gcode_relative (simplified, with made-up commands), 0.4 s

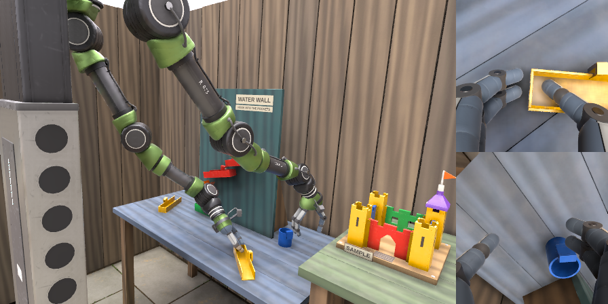R 676 -351 99, 0 0 -100, -86 51 0, 78, tips 0 -48 146, 12 47 147, -12 47 146. L 489 -165 26, 45 -36 -82, -63 -78 0, 22, tips 0 20 146, 12 -19 146, -12 -19 147. Base. Camera -308 -829 588, 72 67 -18, 69 -72 4

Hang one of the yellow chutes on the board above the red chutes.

T1 G91 G1 X0.0 Y0.0 Z0.0 A0.0 B0.0 C0.0 S78.7
T2 G91 G1 X-0.2 Y-0.3 Z-0.2 A0.0 B0.0 C0.0 S11.2
T2 M100 (thumb) 0.0 -6.5 0.0
T2 M100 (index) 0.0 4.1 0.1
T2 M100 (middle) 0.0 4.6 0.1
